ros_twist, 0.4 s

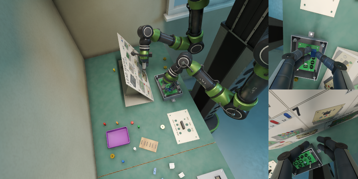R 339 -228 122, 0 0 -100, -50 -86 0, 19, tips 0 -19 145, 12 18 147, -12 18 147. L 268 -22 95, -5 3 -100, 100 -5 -5, 9, tips 0 14 145, 12 -13 147, -12 -13 147. Base. Camera 592 390 926, -12 -51 -85, -92 38 -9

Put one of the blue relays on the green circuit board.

right_twist: {linear: {x: 0.000, y: 0.000, z: 0.000}, angular: {x: 0.00, y: 0.00, z: 0.00}}
right_gripper: {position: 0.019}
right_thumb: {thumb_x: 0.000, thumb_y: 0.000, thumb_z: 0.000}
right_index: {index_x: 0.000, index_y: 0.000, index_z: 0.000}
right_middle: {middle_x: 0.000, middle_y: 0.000, middle_z: 0.000}
left_twist: {linear: {x: -0.023, y: -0.015, z: -0.075}, angular: {x: -0.01, y: 0.00, z: -0.05}}
left_gripper: {position: 0.000}
left_thumb: {thumb_x: 0.000, thumb_y: 0.000, thumb_z: 0.000}
left_index: {index_x: 0.000, index_y: 0.000, index_z: 0.000}
left_middle: {middle_x: 0.000, middle_y: 0.000, middle_z: 0.000}
cmd_vel: {linear: {x: 0.000, y: 0.000}, angular: {z: 0.000}}
